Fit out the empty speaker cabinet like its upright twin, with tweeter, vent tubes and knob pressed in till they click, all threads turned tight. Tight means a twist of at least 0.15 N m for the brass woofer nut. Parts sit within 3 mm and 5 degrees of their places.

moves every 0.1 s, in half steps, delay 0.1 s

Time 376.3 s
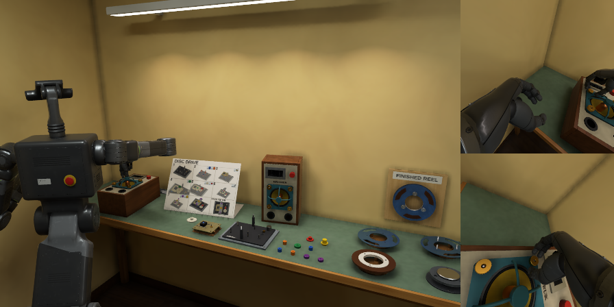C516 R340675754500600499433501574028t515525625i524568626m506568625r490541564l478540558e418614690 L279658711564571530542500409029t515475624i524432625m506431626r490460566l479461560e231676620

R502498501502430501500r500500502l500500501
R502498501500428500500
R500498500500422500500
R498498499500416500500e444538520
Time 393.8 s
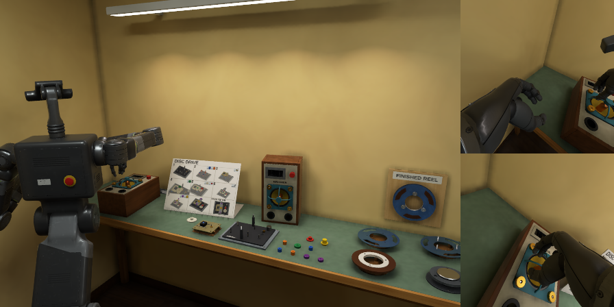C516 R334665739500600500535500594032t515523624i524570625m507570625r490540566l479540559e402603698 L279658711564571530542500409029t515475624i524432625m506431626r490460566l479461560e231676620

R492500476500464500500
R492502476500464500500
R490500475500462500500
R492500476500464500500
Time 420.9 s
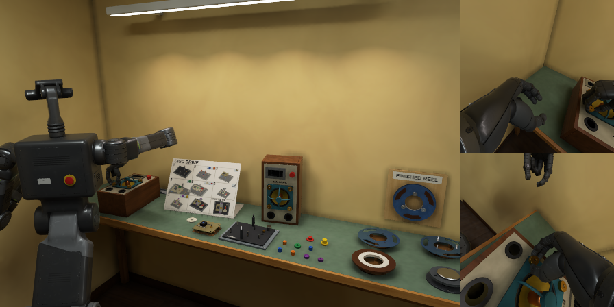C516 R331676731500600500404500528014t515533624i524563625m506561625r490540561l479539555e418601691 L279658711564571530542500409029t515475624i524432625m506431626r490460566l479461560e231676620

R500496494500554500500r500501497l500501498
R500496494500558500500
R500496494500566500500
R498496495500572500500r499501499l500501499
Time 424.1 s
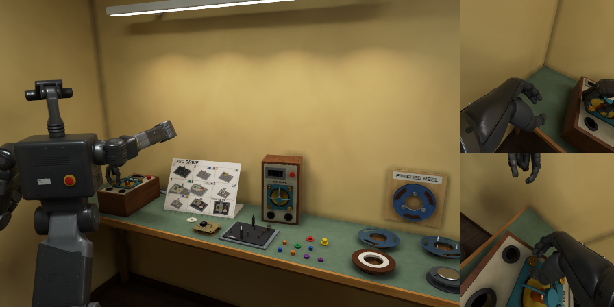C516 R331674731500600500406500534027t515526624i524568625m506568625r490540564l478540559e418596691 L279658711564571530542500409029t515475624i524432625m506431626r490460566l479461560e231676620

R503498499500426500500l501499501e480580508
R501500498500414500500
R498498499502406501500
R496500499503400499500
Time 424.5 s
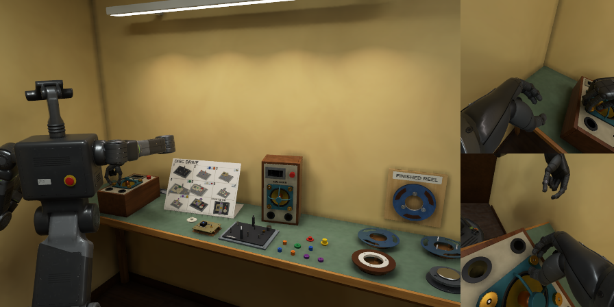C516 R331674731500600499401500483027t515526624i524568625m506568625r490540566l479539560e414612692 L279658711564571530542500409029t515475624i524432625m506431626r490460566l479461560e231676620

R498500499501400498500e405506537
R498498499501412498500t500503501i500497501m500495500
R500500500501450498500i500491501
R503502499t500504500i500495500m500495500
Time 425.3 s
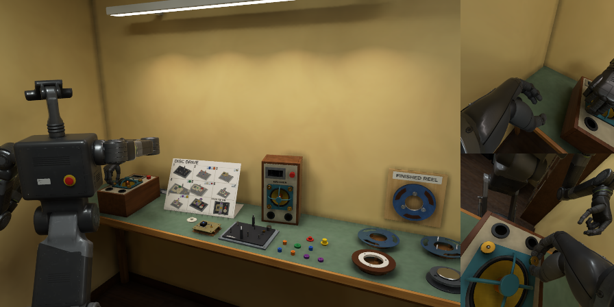C516 R331675731500600500440500420017t515530625i524562626m506562626r490540566l479539560e395615699 L279658711564571530542500409029t515475624i524432625m506431626r490460566l479461560e231676620

R503502499500558500500t501511496i499493498m500494497r500500497l500500498e558496483
R503500499500590500500t502516495i499491497m499491496l501500497
R504498500502604501500r500500497
R504498500501602503500t502514496r500500497l501501497e584480463
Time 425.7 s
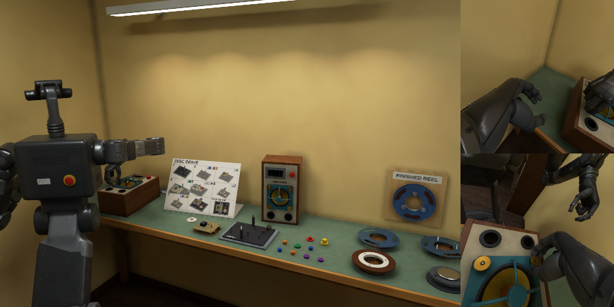C516 R331676731501600500415500447015t515532624i524561625m507562625r490540564l479539558e405614696 L279658711564571530542500409029t515475624i524432625m506431626r490460566l479461560e231676620

R503496499501592503500r500500497e561458474
R500498500501584503500r500500497l500500498e535426487
R500498500501574503500r500500497l500500498e511404498
R503496499499562502500
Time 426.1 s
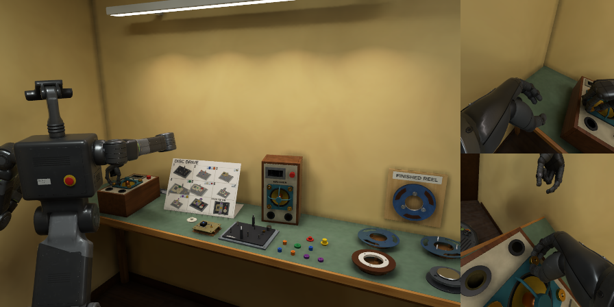C516 R331676731500600500402500519015t515532624i524561625m506562625r490540560l479539555e418600691 L279658711564571530542500409029t515475624i524432625m506431626r490460566l479461560e231676620

R503496497500554500500t501512496i498493498m500492497r500501497l500501498e496448499
R501498496500552500500t501514496i498492498l500501498 Le497500501
R501498496500556500500e503506499 Le501496498
R501498496500562500500t502513496m500491496r499501499l500501499
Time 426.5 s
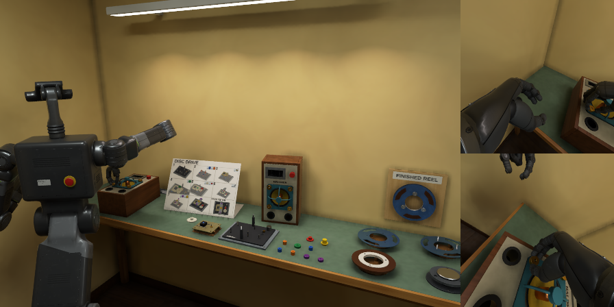C516 R331676730500600500414500552015t515532624i524561625m506562626r490540558l479540553e417593691 L279659711564571530542500409029t515475624i524432625m506431626r490460566l479461560e231677621

R501498498500570500500l500501499
R501498498500578500500e478534513
R501498498500592500500r500502499l500501499
R501498498500604500500e439528531
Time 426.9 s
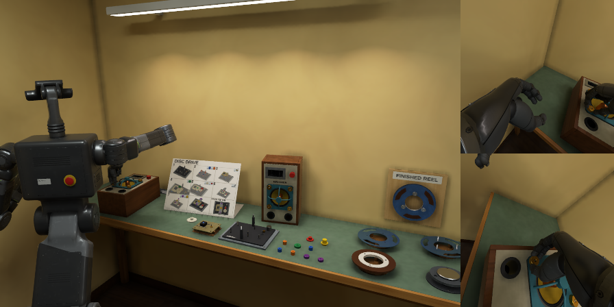C516 R331676730500600500456500590015t515532624i524561626m506563626r490541557l478541551e414601693 L279658711564571530542500409029t515475624i524432625m506431626r490460566l479461560e231676620

R501498498500606500500
R501498498500606500500e411526533
R501498498500606500500t502511497i498493498m500492497
R501498498501582498500t501509497i499494498m500493497
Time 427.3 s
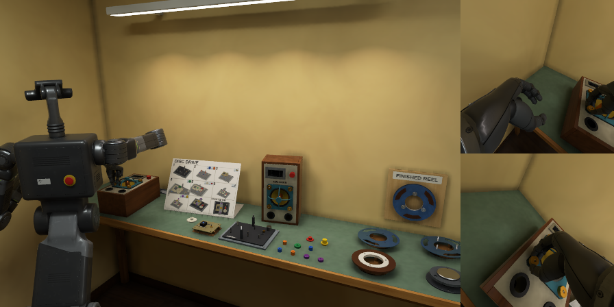C516 R330676730499600500531500595015t515532624i524561626m506562625r490543556l478542551e397607700 L279658711564571530542500409029t515475624i524432625m506431626r490460566l479461560e231676620

R501498498499542497500
Rt502510497
Ri499495498
hold
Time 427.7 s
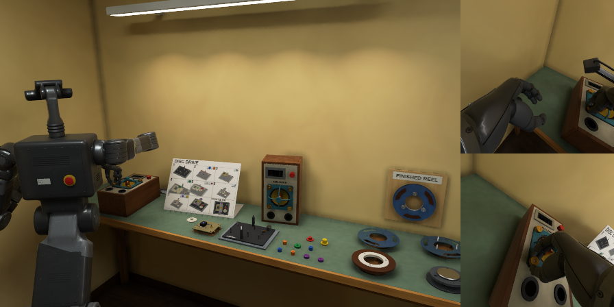C516 R330676731500600500557500582015t514531624i524560625m507562625r490543556l478542551e392609701 L279658711564571530542500409029t515475624i524432625m506431626r490460566l479461560e232676620

R501496496t501505499i499498499m500497499
R501494496t499500500i500499500m500500501
R501492496502492501500t499499500i500501500m500501500e506486500
R501490496502478501500t499498500i500501500m500501499
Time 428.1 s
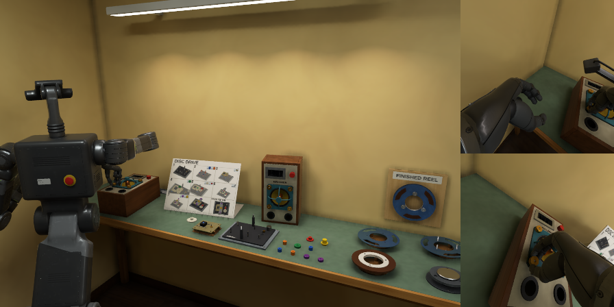C516 R330675730500600500556500583016t515531624i525561625m507563626r490543556l478542551e392609701 L279658711564571530542500409029t515475624i524432625m506431626r490460566l479461560e231676620

R503492499500452500500t500498500i500502500m500502499
R503496499500424500500t500497500i500502500m500503500
R503498497500406500500t500496500i499505500m500504500r500499504l500498503e576476475
R503498497500400500500t501497500l500499503
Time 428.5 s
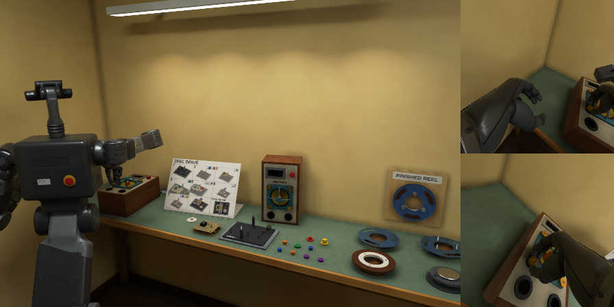C516 R330675730500600500526500597021t514529624i525564626m507565625r490543556l478542551e400605699 L279658711564571530542500409029t515475624i524432625m506431626r490460566l479461560e231676620

R504498500500398500500r500498507l501498506
R503498499499400502500l501500504e566474467
R502498501499408502500r500500503l500500503
R502498501501424503500r500500502l500500502e518454487 Le499500502
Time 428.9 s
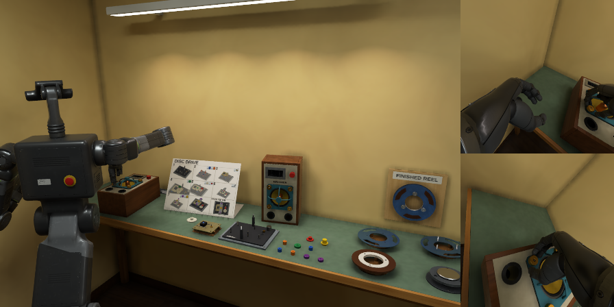C516 R331675730501600499455501589027t515526624i524568626m507568625r490541562l478540556e415600692 L279658711564571530542500409029t515475624i524432625m506431626r490460566l479461560e231676620

R500496500501436503500r500500502
R499496502500442500500
R501498503500448500500r500500502l500500501e493484502
R501498503502450501500e506528500
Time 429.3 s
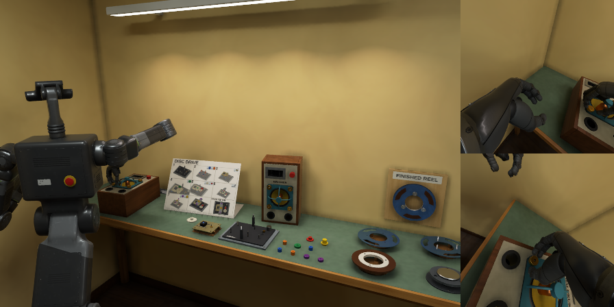C516 R331675730500600499417501556028t515526624i524568626m507568625r490541565l478540558e416591691 L279658711564571530542500409029t515475624i524432625m506431626r490460566l479461560e231676621

R502498501500452500500e517562496 Le500496496
R503498499500448500500l501499501e512574496
R501502498501436498500e501590498
R500496500503424499500e478586507
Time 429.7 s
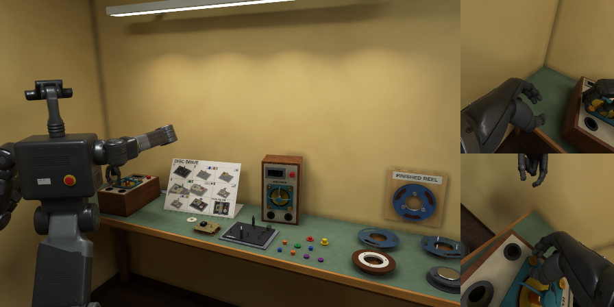C516 R331675731500600499403500523028t515526624i524568626m507568625r490541566l478540559e418601691 L279659711564571530542500409029t515475624i524432625m506431626r490460566l479461560e231676620

R501502498500412500500
R500498500500406500500
R497498501500400500500
R498498499501398498500e402500538
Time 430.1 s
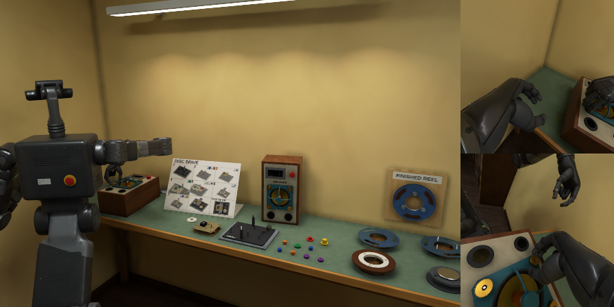C516 R331675731500600500407500463028t515526624i524568626m507568625r490541566l479539560e410614694 L279658711564571530542500409029t515475624i524432625m506431626r490460566l479461560e231676620

R499500497501420498500t500504500i500494500m500495500
R498500499501458498500
R503504499t500504500i500494500m500495500
R503504497t500504500m500495500
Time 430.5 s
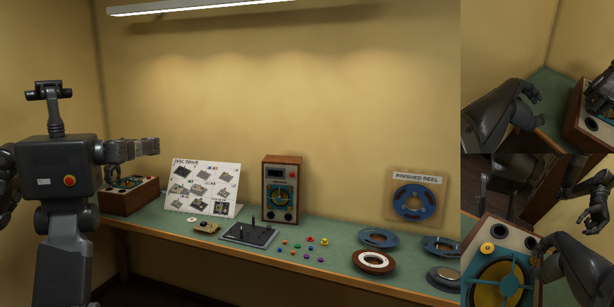C516 R330675731499600499440499420021t515528624i524564626m507565625r490541566l479539560e395615699 L279659711564571530542500409029t515475624i524432625m506431626r490460566l479461560e231676620

R503502499503502499500i500499500m499500500
R503500499502504501500t500501500
R503500499500526500500t500504499i499496499m500497499r500500499l500500499
R503500499500566500500t501510497i499492498m500493497r500500497l500500497e565498480
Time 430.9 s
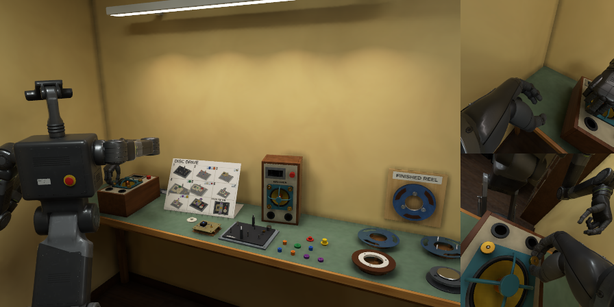C516 R331675731500600500440500420018t515531624i524563626m506564626r490541566l479539560e395615699 L279658711564571530542500409029t515475624i524432625m506431626r490460566l479461560e231676620

R504500500500594500500t501512496i499491497m500492497l501500497
R504498500502606501500t501513496r500500497
R503498499501602503500t502512496i498491497m500493497r500500497l501501498e579476465
R503496499501590503500l500500498e558454475
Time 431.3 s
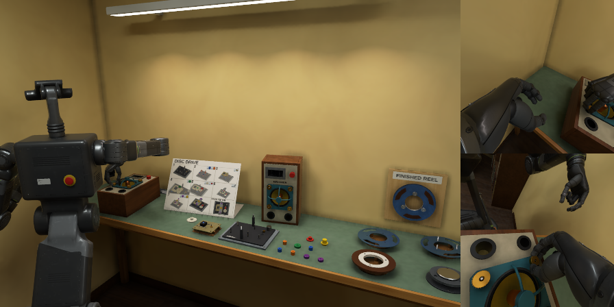C516 R331676731501600500406501467014t514533624i525561625m506562625r490541563l479539557e410615694 L279658711564571530542500409029t515475624i524432625m506431626r490460566l479461560e231676620

R503496499501580503500r500500497l500500498e532426488
R501496498502572501500m499492497r500500497l500500498e511418498
R503496499500562500500
R501496498499556502500t503512496r500501497l500501498
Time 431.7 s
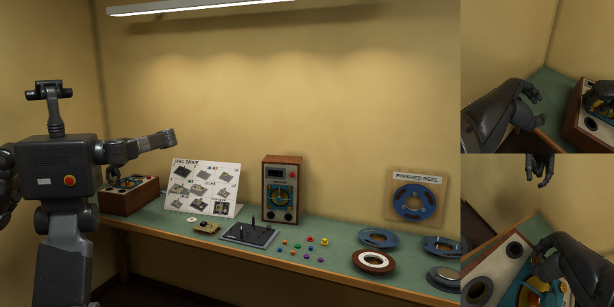C516 R331676730501600500405501532014t514533623i524561625m506562625r490540560l479540554e418599691 L279659711564571530542500409029t515475624i524432625m506431626r490460566l479461560e231676620

R501496498500554500500
R501498496500558500500
R501498496500566500500r499501498l500501499
R501496498500572500500
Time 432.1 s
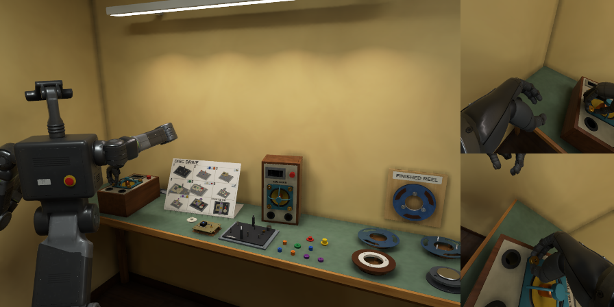C516 R331676730500600499422501563014t515533623i524561625m505562625r490541557l479540552e418597691 L279658711564571530542500409029t515475624i524432625m506431626r490460566l479461560e231676620

R501496498500586500500e468530518
R501496498500598500500
R499496497500606500500
R499498497501608498500e418522536
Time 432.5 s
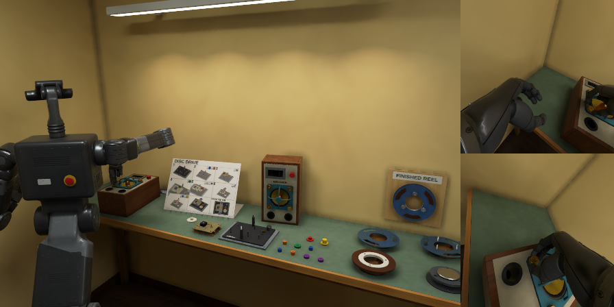C516 R331676730499600499472500596014t515533623i524561626m505561625r490542556l478541551e413604694 L279658711564571530542500409029t515475624i524432625m506431626r490460566l479461560e231676620

R501498498501606498500
R501496498501602498500
R501496498500566500500i498491497m500495498r500501500l500501499
R501496498500528500500
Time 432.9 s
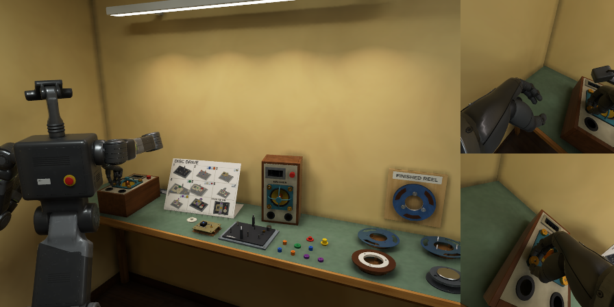C516 R330676730500600500546500589014t516532623i524561626m505561625r490542556l478541551e396610700 L279658711564571530542500409029t515475624i524432625m506431626r490460566l479461560e231676620

hold
hold
R501494498t502510497i498493497m500496498
R501492498500496500500t501504499i499497499m500498499e502490501
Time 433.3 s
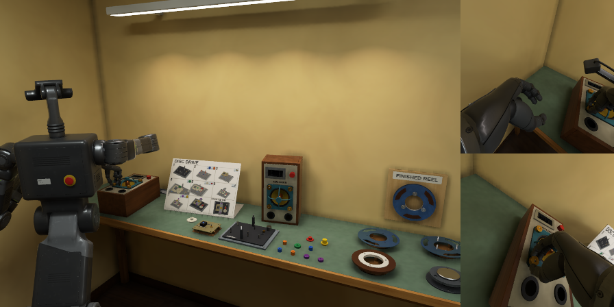C516 R330676730500600500556500583014t515532623i524561625m505561625r490543556l478542551e393612700 L279658711564571530542500409029t515475624i524432625m506431626r490460566l479461560e231676620

R501490498500484500500t500499500i500501500m500501500e511482500
R501490496500466500500t500499500i500501500m500501500
R503492497500438500500t500498500i500502500m500502500
R503496497500412500500t500498500i500502500m500502500e572474478
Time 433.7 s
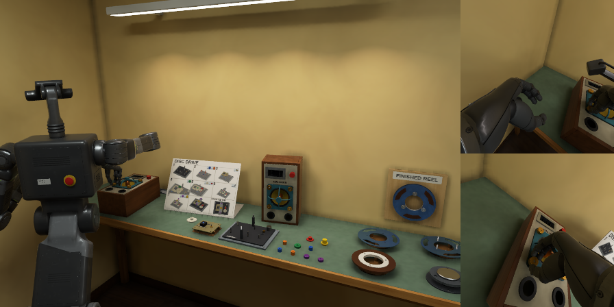C516 R330675730500600500546500589017t515531624i524562626m505563625r490543556l478542551e396609700 L279659711564571530542500409029t515475624i524432625m506431626r490460566l479461560e231676620

R503498497500402500500t500496500i500504500m500504500
R503500497500400500500i500505500r500499502l500499501
R503500499500398500500m501503500r500498504l501497503e573478465
R503500499500402500500t500498501r500499504l500498504
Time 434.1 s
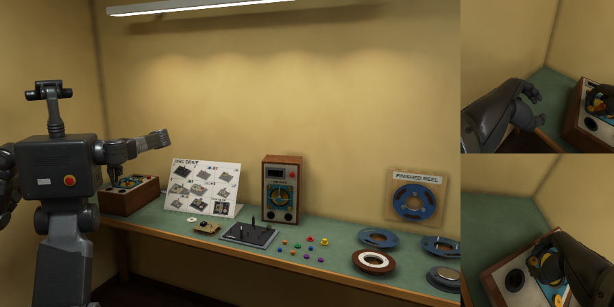C516 R331675730501600500480500598024t515528624i524566625m505566625r490542556l478542551e411604694 L279658711564571530542500409029t515475624i524432625m506431626r490460566l479461560e231676620

R502498501499414502500r500499507l501498506e532458482
R500498500499430502500
R502496501499438502500r500499505l501500503
R502498501500444500500r500500502l501500502
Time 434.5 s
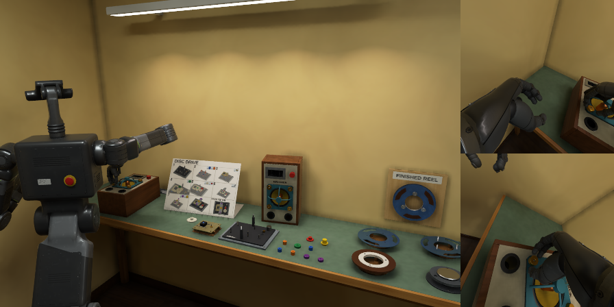C516 R331675730501600499423501564027t515526625i524568626m506568625r490541564l478539557e418595691 L279658711564571530542500409029t515475624i524432625m506431626r490460566l479461560e231676620

R501498503502446501500
R499498502502448501500l500500502e504536500
R500498500500448500500l500500501e507564498
R503500499500438500500e501588498
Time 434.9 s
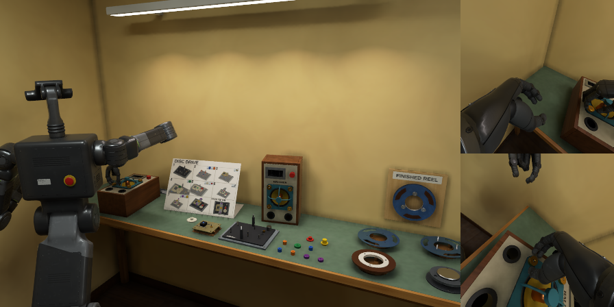C516 R331674731500600500406500534027t515526625i524568626m506568625r490540566l479539559e418597691 L279658711564571530542500409029t515475624i524432625m506431626r490460566l479461560e231676620

R503500499500426500500
R501502498501414498500
R497498501501404498500
R497498501500400500500
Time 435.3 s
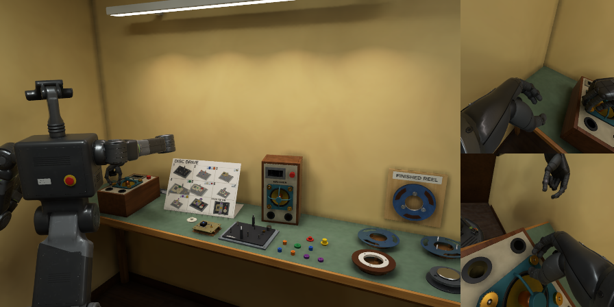C516 R331675731500600500401500484027t515526625i524568626m506568625r490540566l479539559e414611692 L280658711564571530542500409029t515475624i524432625m506431626r490460566l479461560e231676620

R498498499500398500500
R499500497501414498500t500505500i499495500m500496500
R499502497501452498500t500506500i499494500m500495500
Ri500494500m500495500
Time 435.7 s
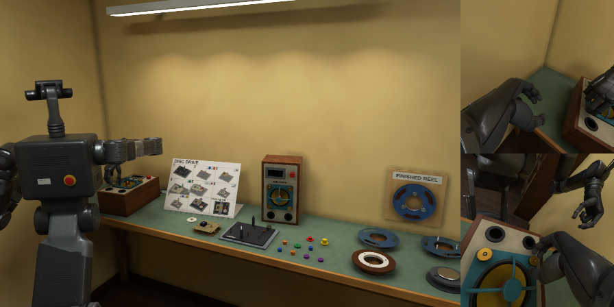C516 R330675731500600499438499421023t515528625i524566626m506566625r490540566l479539559e395615699 L279659711564571530542500409029t515475624i524432625m506431626r490460566l479461560e231676620

R505504498t500505500i500494500m500495500
Rt500502499i500498499m500499500
R503502499500502500500t501507498i499497499m500498499r500500499l500500499
R503502499500520500500t501511496i499496498m500496498r500500497l501500497e521496495
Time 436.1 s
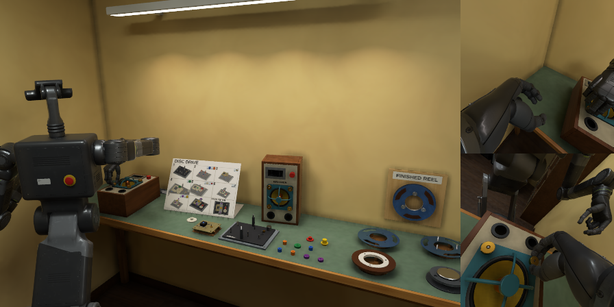C516 R331675731500600500440500420016t515531625i524562626m506563626r490540566l479539559e395615699 L279658711564571530542500409029t515475624i524432625m506431626r490460566l479461560e231676620

R503500499502558501500t502513496i499494498m500495497
R503498499502590501500i499493498m500494498r500500497l501501497
R503498497500604500500t502513496m500494498r500500497l501501498e590488465
R503498497499602502500l500500498
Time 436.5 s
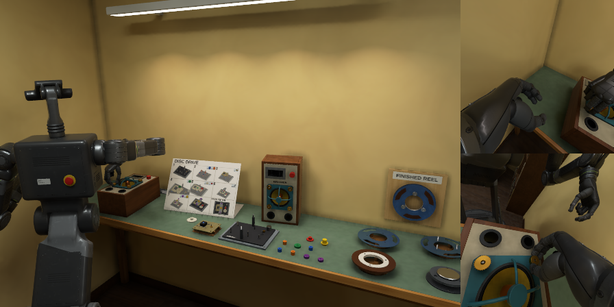C516 R331676731501600500415501447014t515533624i524562625m506563625r490540563l479539556e405615696 L279659711564571530542500409029t515475624i524432625m506431626r490460566l479461560e231676620

R501498498501592503500i498492498m499493497r500500497l500500498e564460471
R501498498501584503500l500500498e535428487
R501498498502572501500e511416498
R501498498500562500500r500501497l500501498
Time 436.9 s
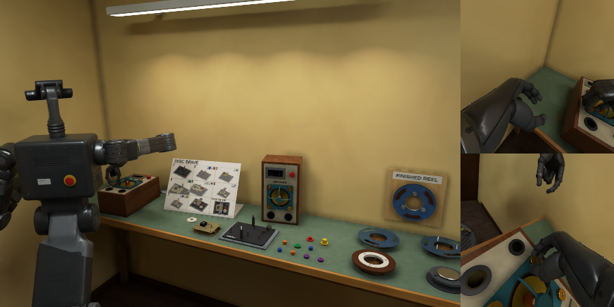C516 R331676730501600500401501512014t515533624i524562626m506562625r490540560l479540554e418606691 L279658711564571530542500409029t515475624i524432625m506431626r490460566l479461560e231676620

R501498498499554502500
R501498498499552502500
R501498498500556500500
R499498497500564500500r500501499l500501499
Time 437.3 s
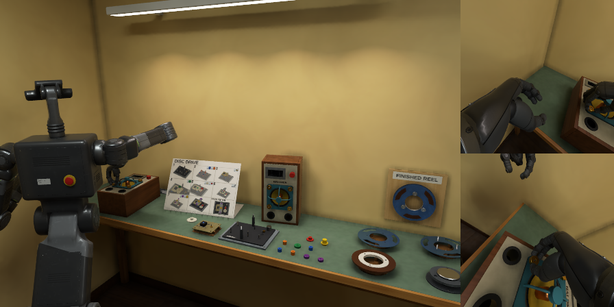C516 R331676730500600500414500551014t515534624i524563626m505562625r490541557l478541552e418596691 L279658711564571530542500409029t515475624i524432625m506431626r490460566l479461560e231676620

R501498498500568500500e493528506 Le499500502
R501498498500578500500
R499498497500592500500e462530522
R498498499500604500500
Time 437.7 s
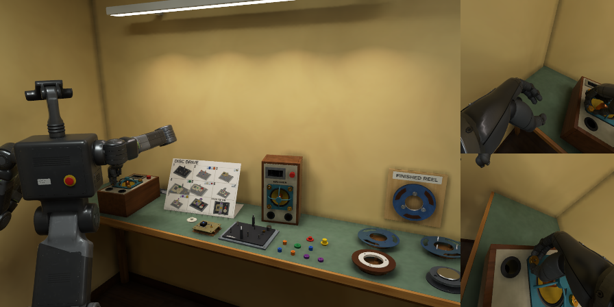C516 R331676730500600500448501586014t515534624i524563626m505562625r490542556l478542551e416601692 L279658711564571530542500409029t515475624i524432625m506431626r490460566l479461560e231676620

R500498500500606500500e425524534
R500498500500606500500
R500498500500608500500e410524528
R500498500500584500500
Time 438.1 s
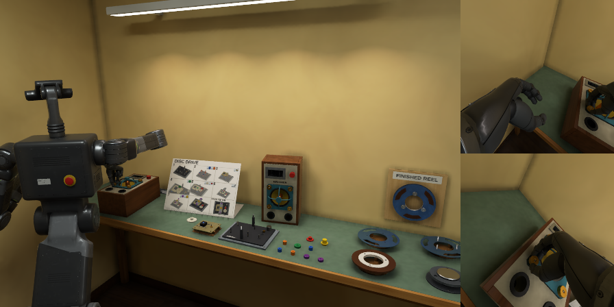C516 R330676730499600500521500598014t516533624i524562626m505562624r490542556l478542551e402607698 L279659711564571530542500409029t515475624i524432625m506431626r490460566l479461560e231676620

R501498498501542498500
hold
hold
R503498499500500500500
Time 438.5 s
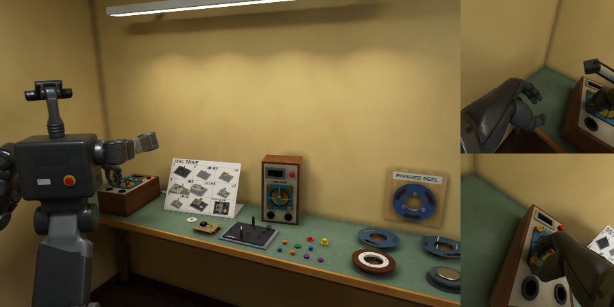C516 R330676730500600500556500583014t515533624i524562626m505562624r490542556l478542551e393610701 L279658711564571530542500409029t515475624i524432625m506431626r490460566l479461560e231676620

hold
R503496499t501506498i499496498m500497499
R503494499t501500500i500501500m500499500
R503492499500492500500t500499500m500501500
R501492498500478500500t500499500i500502500m500502500
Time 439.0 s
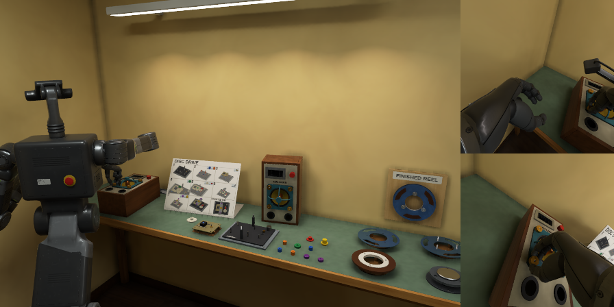C516 R330676730500600500556500583016t515532624i524563626m505562625r490542556l478542551e393609701 L279658711564571530542500409029t515475624i524432625m506431626r490460566l479461560e231676620

R503494499500452500500t500498500i500502500m500503500
R503496497500424500500t500498500i500503500m500503500e564474483
R503498497500404500500t500495500i500504500m500505500r500499504l500499503
R503498497500398500500m501503500
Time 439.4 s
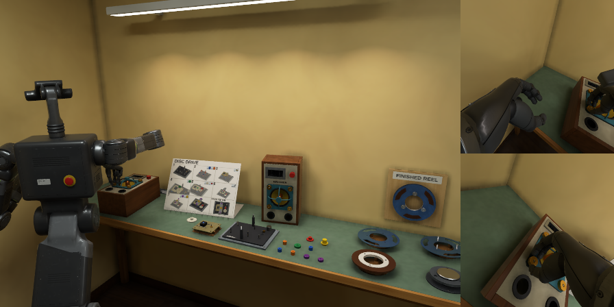C516 R330675730500600500518500598021t515530624i524566626m505565625r490542556l478542551e400606699 L279659711564571530542500409029t515475624i524432625m506431626r490460566l479461560e231676620

R503498499500398500500r500497504l501498506e575476466
R503498499499400502500t500498500r500499505l500499503
R503498499499408502500l500500503e541466477
R502498501499424502500r500501503l500500502e516454487
